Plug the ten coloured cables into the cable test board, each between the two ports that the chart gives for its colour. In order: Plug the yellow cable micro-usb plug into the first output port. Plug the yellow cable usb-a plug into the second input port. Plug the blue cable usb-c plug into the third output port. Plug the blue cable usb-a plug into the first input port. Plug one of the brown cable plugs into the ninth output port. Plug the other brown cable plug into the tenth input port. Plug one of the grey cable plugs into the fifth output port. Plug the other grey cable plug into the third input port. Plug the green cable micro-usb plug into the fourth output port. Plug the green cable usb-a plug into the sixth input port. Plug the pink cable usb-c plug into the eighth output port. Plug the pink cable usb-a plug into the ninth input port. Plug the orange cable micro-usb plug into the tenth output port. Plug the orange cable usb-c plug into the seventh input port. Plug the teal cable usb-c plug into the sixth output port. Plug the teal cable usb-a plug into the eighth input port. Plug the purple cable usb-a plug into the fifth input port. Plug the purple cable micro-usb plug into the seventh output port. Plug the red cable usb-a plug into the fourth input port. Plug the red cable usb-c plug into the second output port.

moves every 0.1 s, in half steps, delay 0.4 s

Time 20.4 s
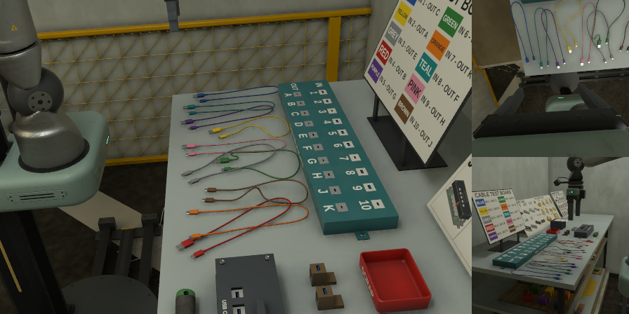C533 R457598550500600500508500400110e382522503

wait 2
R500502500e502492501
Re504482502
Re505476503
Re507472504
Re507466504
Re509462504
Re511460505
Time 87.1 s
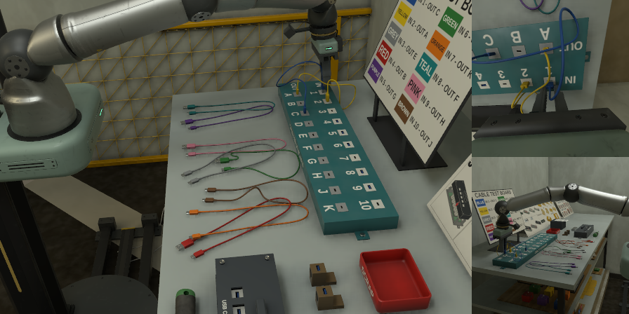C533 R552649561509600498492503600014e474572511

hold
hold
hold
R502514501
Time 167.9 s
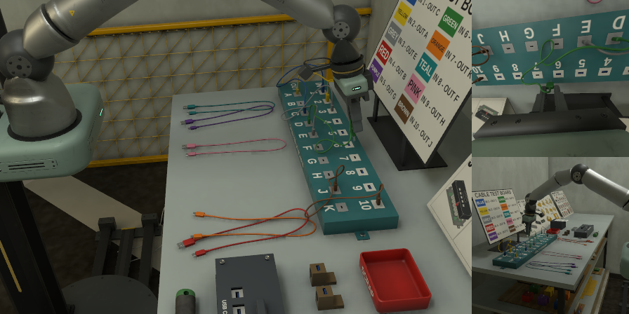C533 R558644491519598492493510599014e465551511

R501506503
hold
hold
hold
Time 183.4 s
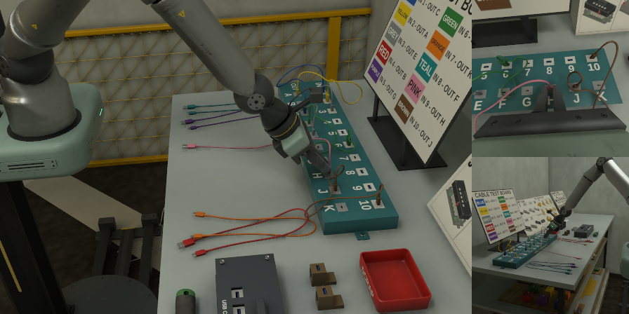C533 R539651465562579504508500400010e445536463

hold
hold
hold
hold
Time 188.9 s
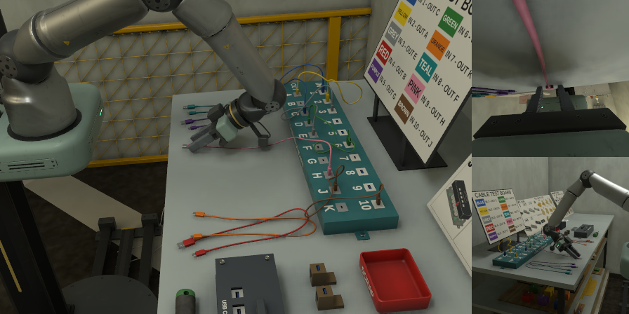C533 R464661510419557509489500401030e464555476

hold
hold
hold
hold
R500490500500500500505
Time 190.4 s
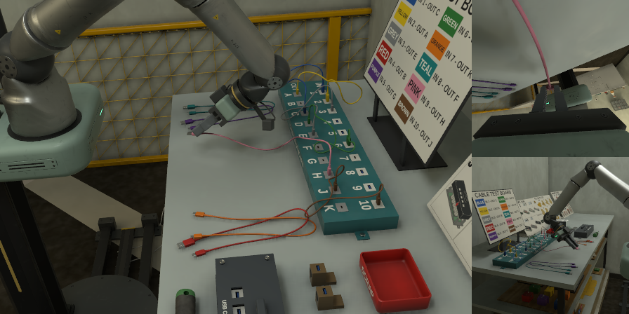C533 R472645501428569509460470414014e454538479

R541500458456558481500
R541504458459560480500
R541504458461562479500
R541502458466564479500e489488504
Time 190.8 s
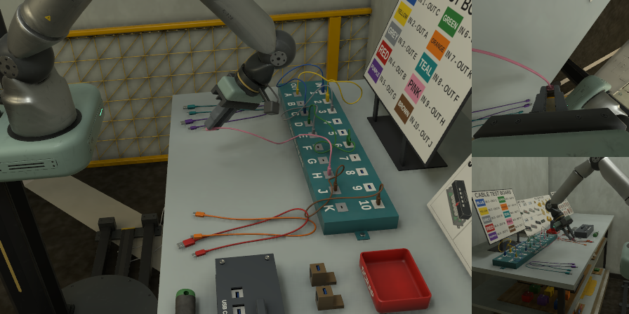C533 R482639490443582508425453454014e448530483

R542502456470566479500
R542502456473568478500
R541502458475568479500
R541502458477568478500
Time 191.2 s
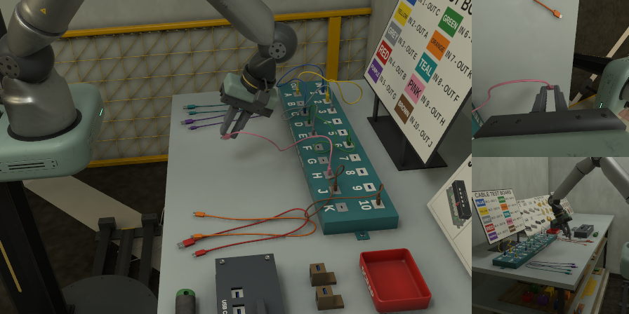C533 R489640482458590506409458500014e446527486

R542502456482570478500
R543502457486570478500
R545502453489570477500
R550502444492568476500
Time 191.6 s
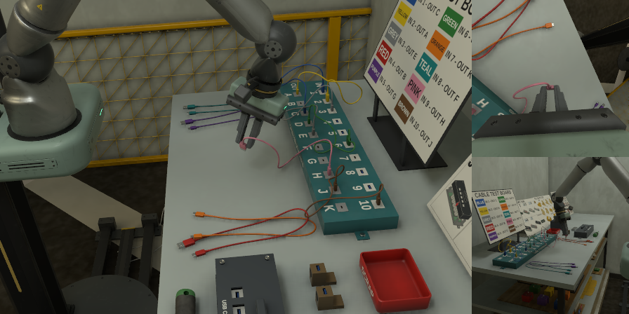C533 R500640472478597504422480559014e445526487

R557506439495564478500e513516482
R560516441497554483500e523528476
R558526450500540487500e530538479
R548538470500522491500e534540485
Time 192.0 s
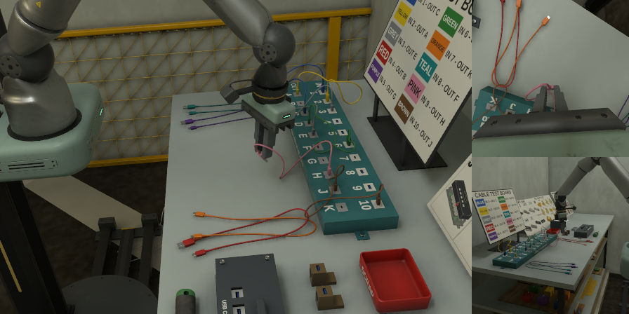C533 R509640463495600503455495589014e446527487

R537542489500508496500e531538491
R530534499e525532494
R523522503
R517508502
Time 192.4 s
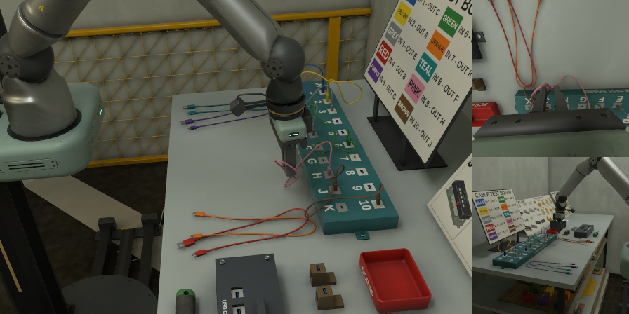C533 R522646451508600501491500600014e452534483

R514498503
R518494504499500497500
R522494506
R520496505501500498505
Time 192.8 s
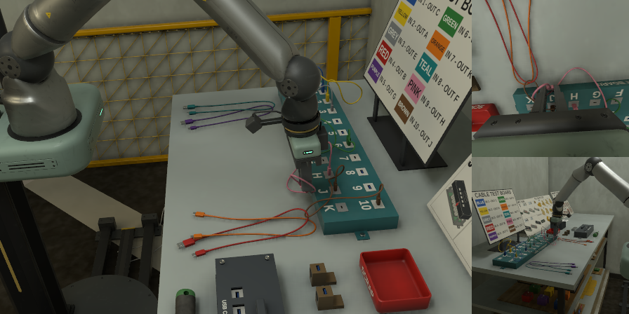C533 R527651450508600501492500600014e456540482

R520498505
R516498503
R512498503
hold
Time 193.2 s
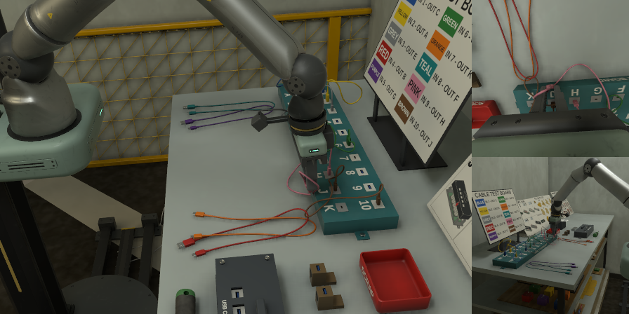C533 R530650450507600500492500600015e457541483

hold
hold
R504494500500500496490
R504488502
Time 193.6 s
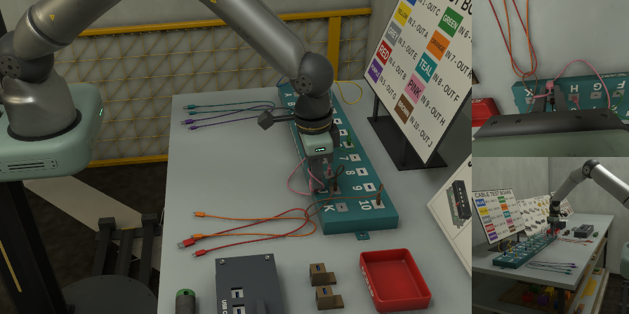C533 R531650451507600501493500600014e458542483

R501474503
R501456503
R504434502
R511424501
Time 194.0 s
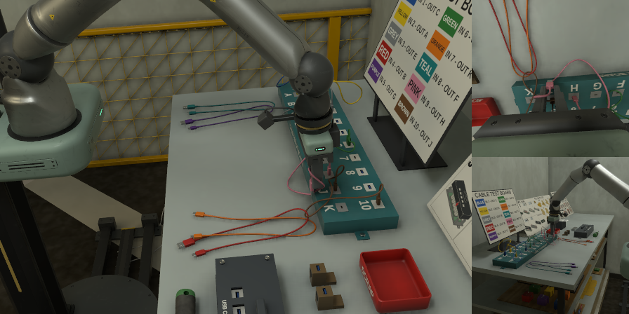C533 R531649451508600501493500600014e458542483

R534436503497500501500
R558456504494500499500
R583482507490500497500
R596500509490500497500
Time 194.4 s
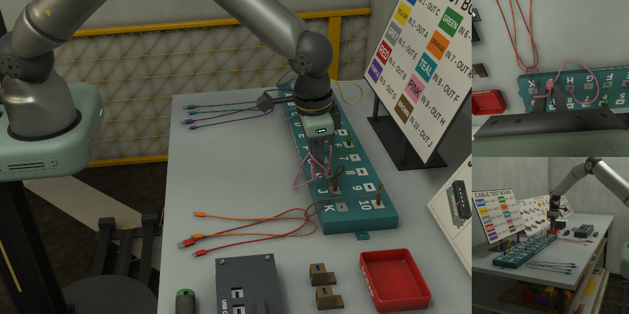C533 R533636451509600501493500600014e454536484

R590516515490500497500
R574526523493500496500
R544536528495500497500
R521550526496500498500
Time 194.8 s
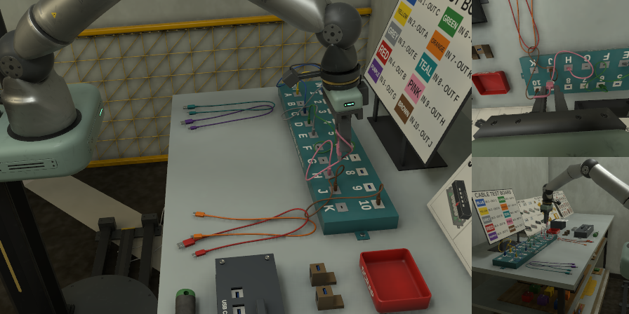C533 R552631453510599494493507600014e462547487

R507552508
R503546488
R502536479
R502524479
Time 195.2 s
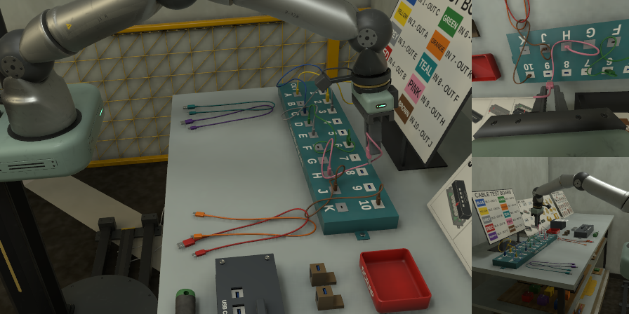C533 R560638458511599491493510599014e469560490

R501516485
R500512491
R500508496
R499508497
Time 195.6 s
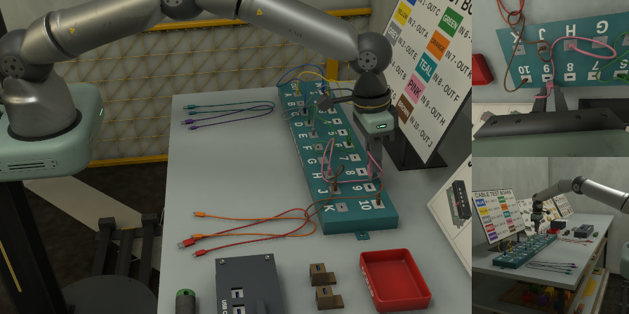C533 R561646455511599490493510599014e471565488

hold
R499508502
hold
hold
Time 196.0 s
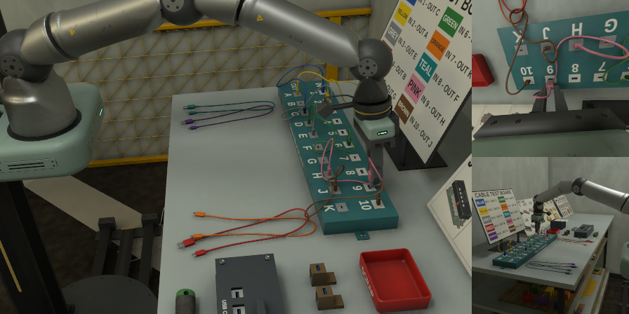C533 R561648453512599490493511599014e471566487

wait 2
Re504506515
Re510512529
Re510514534
Re512518535
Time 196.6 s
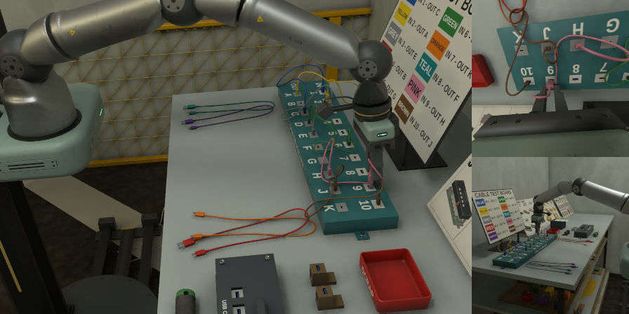C533 R561648453511599490493511599014e471566487

R500504500e510522534
Re509524531
Re509526531
Re509530531
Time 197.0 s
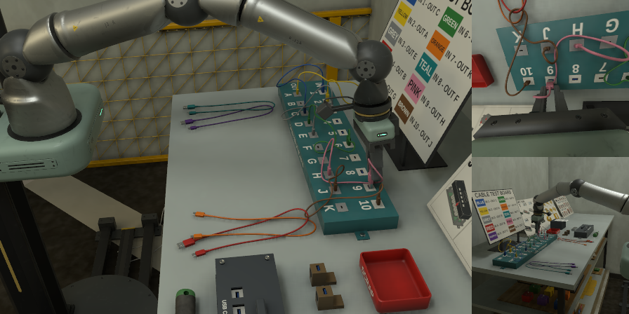C533 R561648454511599491493510599014e473569493

Re508532529
Re508532524
Re508538524
Re508544524
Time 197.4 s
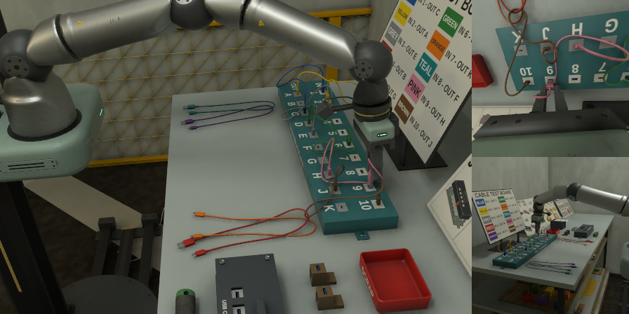C533 R561648454511599491493510599014e475574500

Re506542519
Re507542512
Re503542513
Re505546507
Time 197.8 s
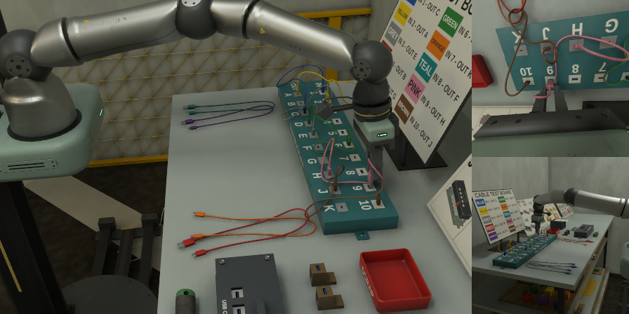C533 R561648454511599491493510599014e476581505

Re502546505
Re502548501
Re501548494
R501502498
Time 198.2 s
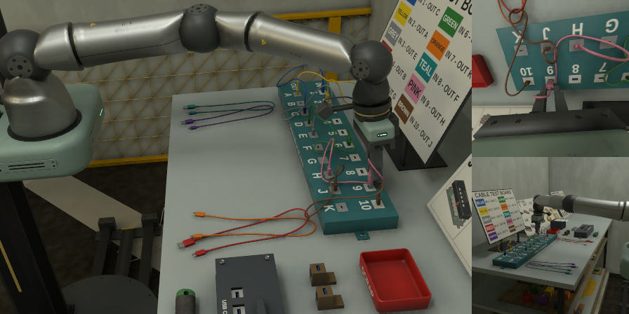C533 R561648454511599491493510599014e477590507

R498502499
R496500500
Re499542502
R494500499
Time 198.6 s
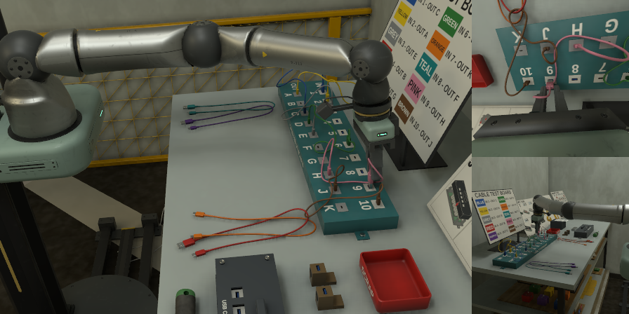C533 R561648454511599491493510599014e478597507

R494502499
R491502500
R495502502500500504500
R500504504500500509500
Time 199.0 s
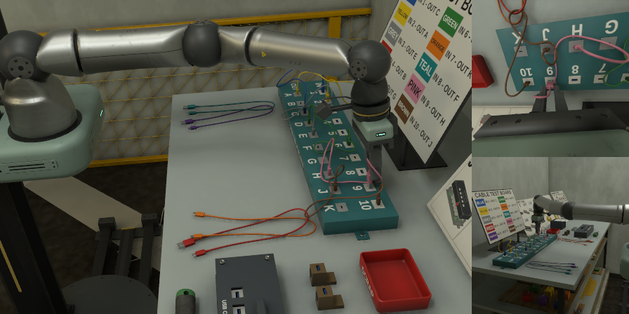C533 R560648454512599490493511599014e477597509

R504504506503500513500
R504502506505500513500
R508504506508500515500e497510411
R506504505511500514500e488498383
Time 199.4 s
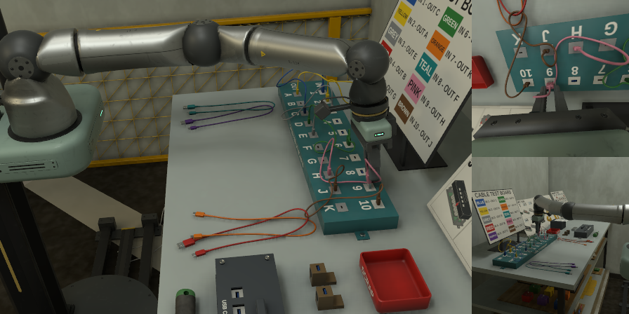C533 R560649454508599490493511599014e478597508

R499508502512500508500
R496504500513500502500e482480418
R496508500
R496514500506500501500
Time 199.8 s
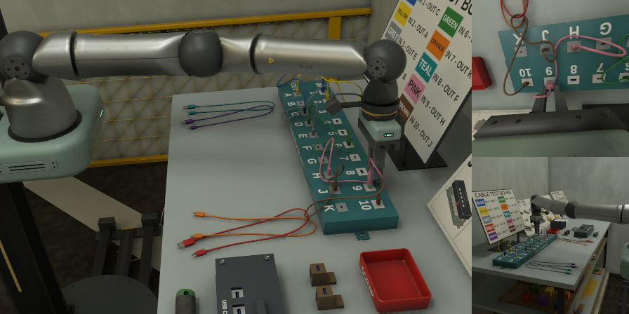C533 R561649454498600495492505600014e477596489

hold
R497510501
hold
hold
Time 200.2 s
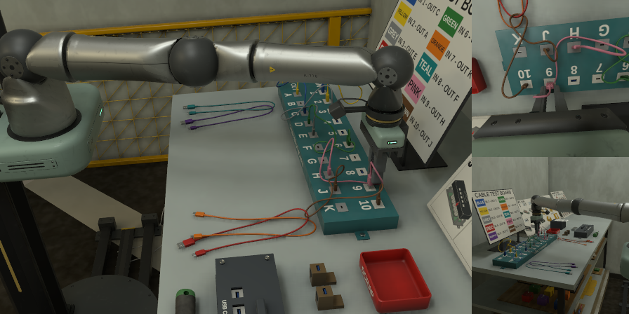C533 R561650454498600499492500600014e475595480

hold
R499514502
R499518502e501510503
R500524500500500500500e502514505
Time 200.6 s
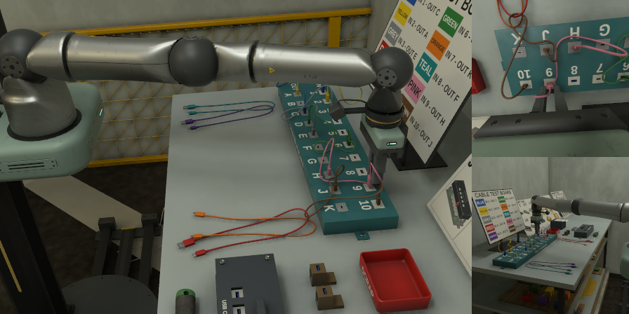C533 R561650453498600500492500600014e475595479

R502528501e502514501
R502528501e503514504
R502530501e503518517
Re505522518
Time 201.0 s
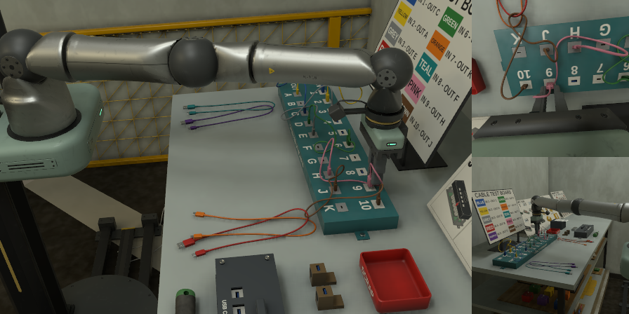C533 R561651453499600499492500600014e475595479

R502530501502500501500
hold
hold
hold
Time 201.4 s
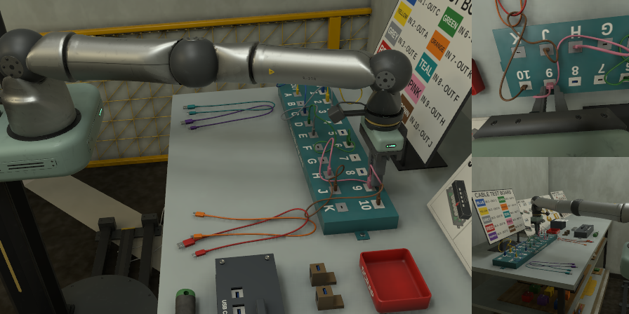C533 R561651453499600499492501600014e475596481

R502522501
R500514500
R499512502
Re498504490
Re494500475
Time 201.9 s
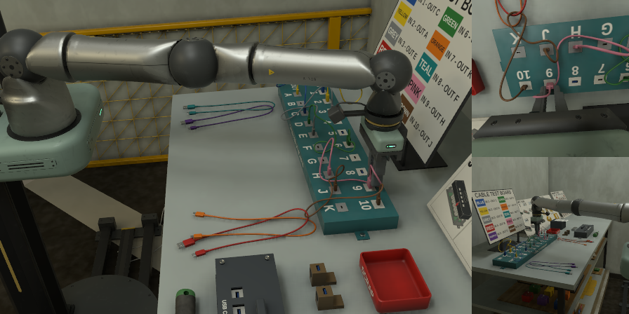C533 R561652453499600500492500600014e475595479

R500510500e492498471
Re493500470
hold
hold
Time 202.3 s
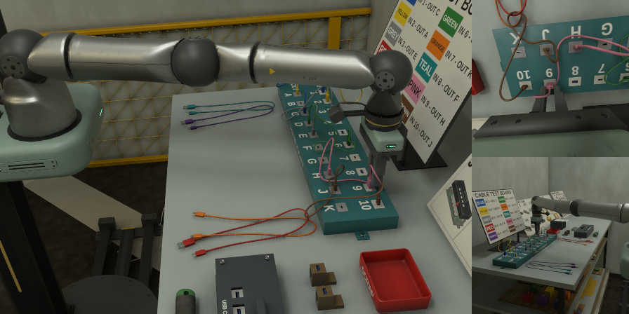C533 R561652453499600500492500600014e476596482

R499508502
hold
R499506502
hold
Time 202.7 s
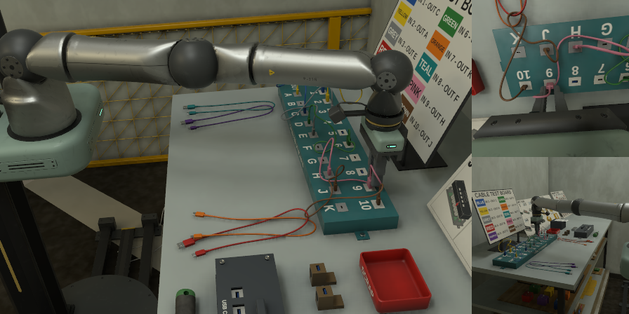C533 R561652453498600500492500600014e475595479

hold
hold
hold
R499508502501500503514
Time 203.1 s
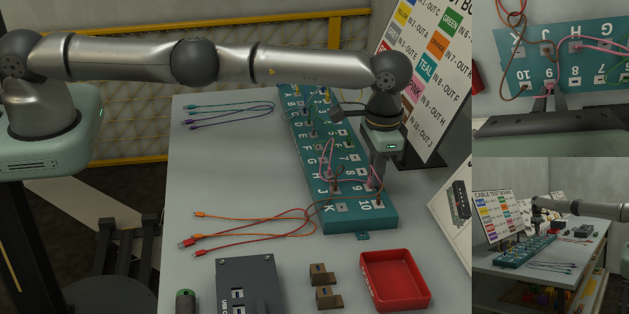C533 R561652453499600500492500600014e476596482

R499510502
Re500502496
R501498498e505502513
R501490498501500498500e511506541
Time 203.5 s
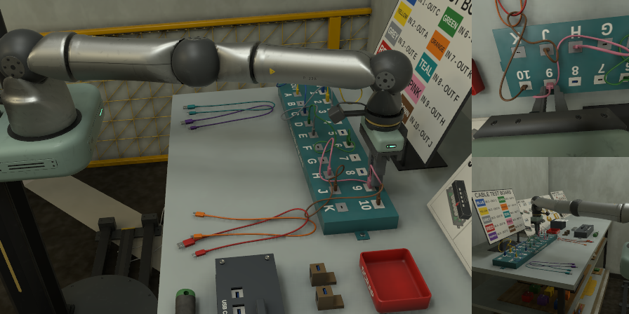C533 R560653454498600500492500600028e475596480

R496480498499500497500e514508563
R491462500500500496500e513506573
R485446499501500494500
R475432497501500494500
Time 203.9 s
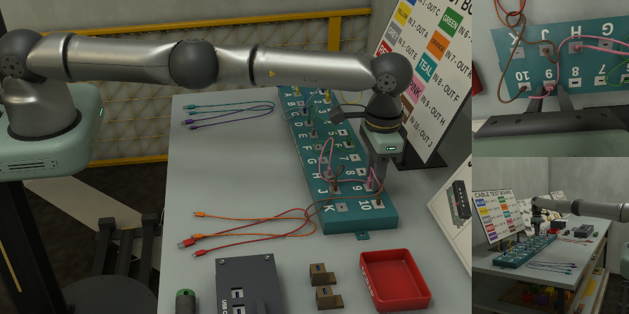C533 R560651453499600500492500600028e476596482

R466424497500500496500
R457416497499500497500
R453416497499500497500e496456554
R459434498e497450538
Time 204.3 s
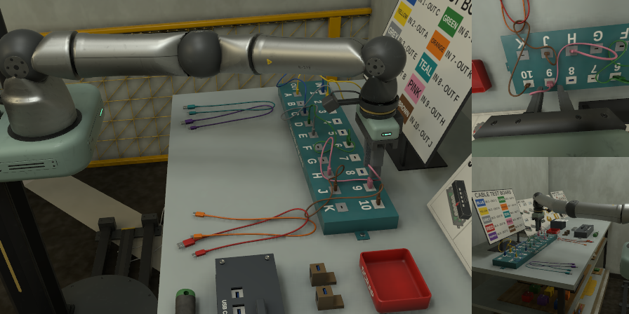C533 R557641453503600501492499600028e478595497

R472458498e493456523
R488480497
R496494500
hold
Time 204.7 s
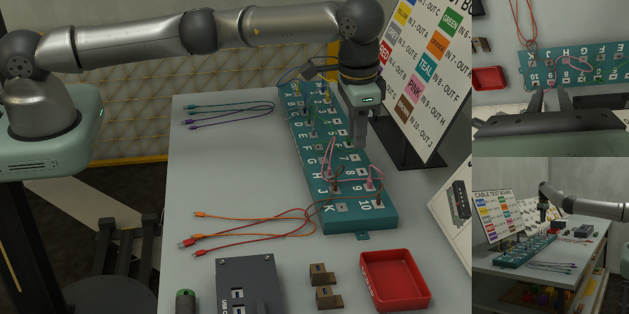C533 R548624453506600501492500600028e477586509

hold
hold
R498504495499498502500
R491506487501494503500
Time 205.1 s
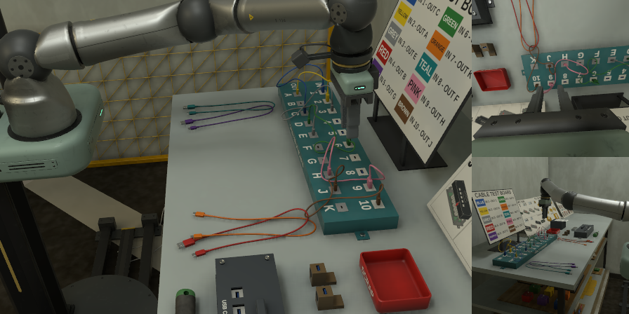C533 R546621452505600501492500600028e476583510

R482510478503490504500e498488490
R474514472504486506500e498484486
R465518467505480509500e498482481
R459524462505474512500e498484477
R453526459507470512500e495482473
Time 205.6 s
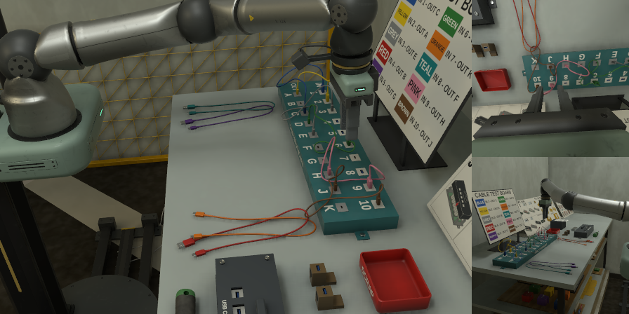C533 R544623450503600502488499599028e476583508

R446530460509464513500e498480468
R441530462514458513500e493476468
R436532467516454512500e493472465
R434534472520448514500e491474464
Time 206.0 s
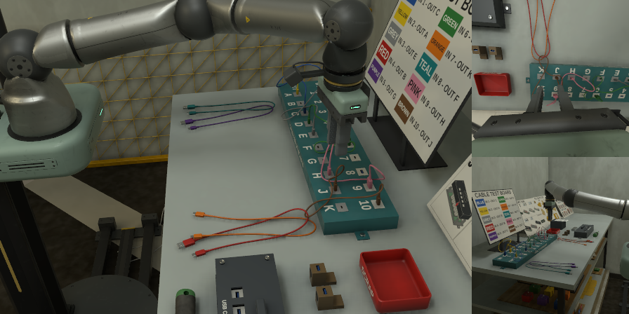C533 R537627443496600505472494596028e476579503

R433532478522440513500e489472463
R435528486526436511500e487466463
R439524492529430510500e485466463
R444522497532426507500e485468463
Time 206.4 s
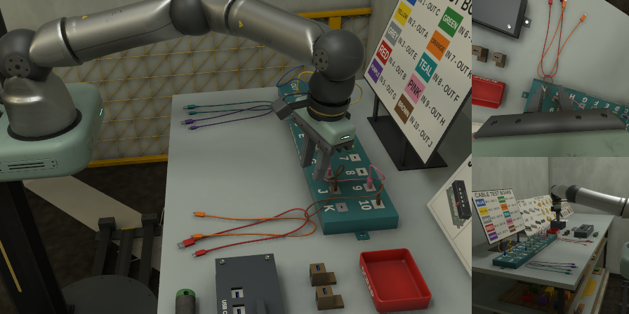C533 R523634435484598512444480581028e475573496

R448516501536424504500e483470467
R454510504535422502500e482466469
R461506507536420500500e479464470
R469498509537418498500e478464472
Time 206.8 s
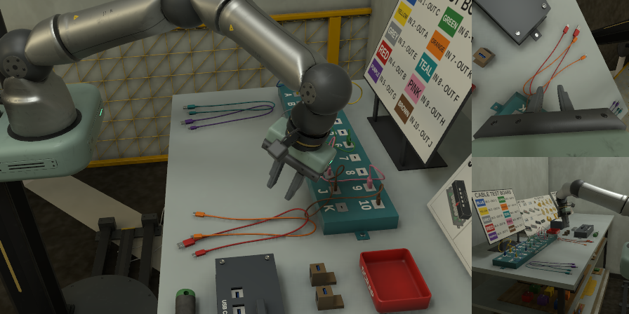C533 R508641432466592520413461530028e471566488

R476494508537418498500e479468474
R485490508535420497500e478470476
R491486505533424496500e478470480
R496484505529428494500e479470483
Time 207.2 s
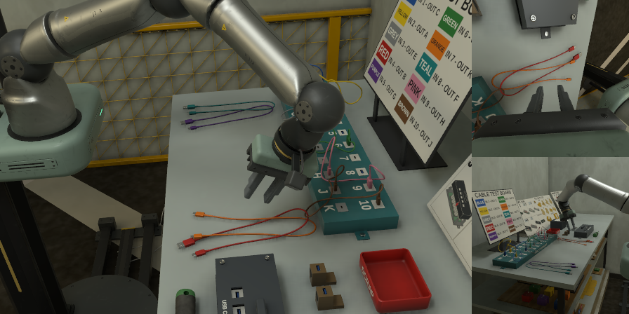C533 R500642433454587520412460473028e467558481

R500482504527432495500e478472485
R504480502524438496500e481476489
R506480501520444496500e483478489
R508484502515452496500e484480492
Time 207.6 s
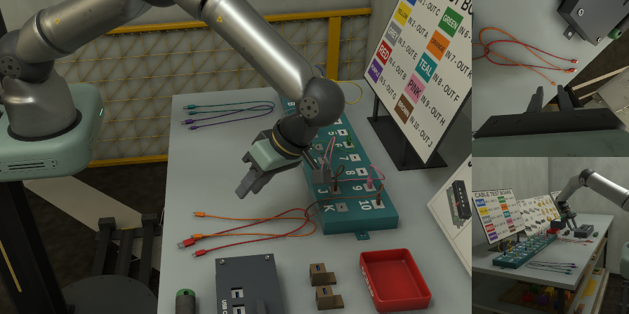C533 R497639435446584511450479416028e462551477

R508484502513460497500e487484494
R508486502510470498500e491488496
R506490501507478499500e493492496
R503496499504488500500e497496496
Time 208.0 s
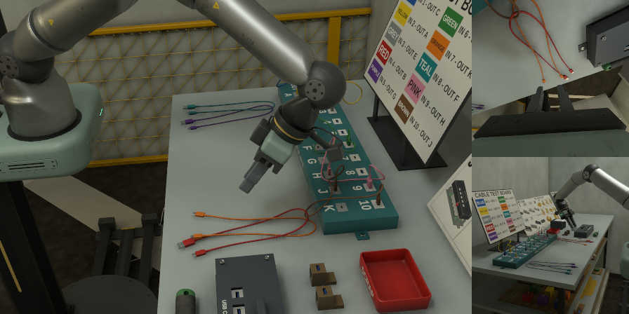C533 R498635435446584501490494401028e458546474

hold
hold
hold
hold
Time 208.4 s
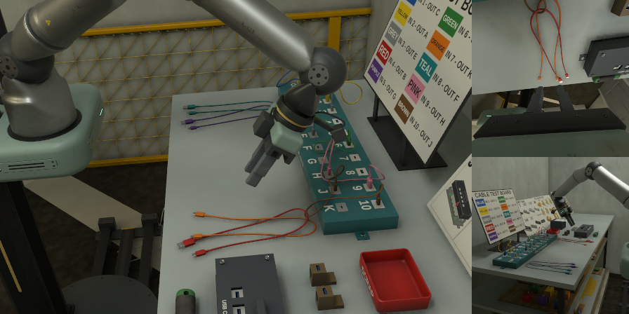C533 R499633435447585496508500400028e457544474

R492512498498498504496
R485528495497496510500
R471550490497492516500
R459566484496490522500
R449570482497488530500
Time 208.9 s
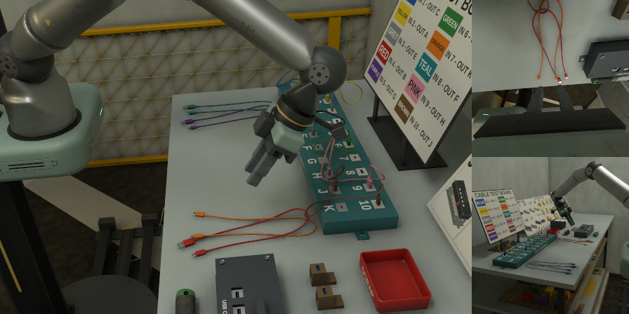C533 R499633435447585496508500400028e457545474

R448562483497488530500
R460544487497490523500
R473524491497494516500
R487510496
